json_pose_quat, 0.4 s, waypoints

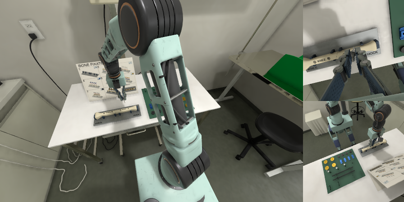R 491 186 911, 1 -2 -100, -1 -100 2, 12. Base. Camera -5 115 1421, 62 -16 -76, -26 -97 0
{"arm": {"position": [0.491, 0.186, 0.911], "rotation": [0.012, 1.000, -0.004, 0.003], "gripper": 0.012}, "base": [0.000, 0.000, 0.000]}

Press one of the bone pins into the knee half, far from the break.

{"arm": {"position": [0.471, 0.303, 0.903], "rotation": [0.004, 1.000, -0.004, 0.001], "gripper": 0.000}}
